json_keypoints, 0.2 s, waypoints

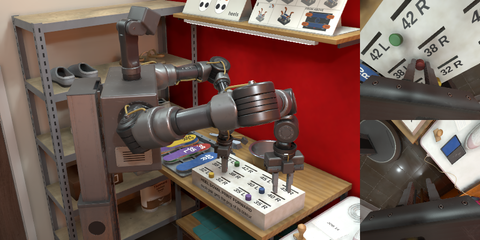R 504 -280 1025, 0 0 -100, 100 0 0, 32. L 414 205 831, 0 0 -100, -35 -94 0, 22. Base. Camera 121 -1336 1722, 6 92 -39, 100 -8 -4
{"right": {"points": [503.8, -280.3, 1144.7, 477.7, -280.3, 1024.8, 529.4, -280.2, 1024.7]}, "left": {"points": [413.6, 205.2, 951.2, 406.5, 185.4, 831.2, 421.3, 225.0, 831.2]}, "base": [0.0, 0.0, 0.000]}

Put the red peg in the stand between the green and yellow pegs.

{"right": {"points": [503.8, -280.0, 1144.8, 477.7, -280.1, 1024.8, 529.4, -280.0, 1024.7]}, "left": {"points": [413.5, 205.3, 950.9, 403.9, 178.8, 830.9, 423.6, 231.5, 830.9]}, "base": [0.0, 0.1, -0.001]}
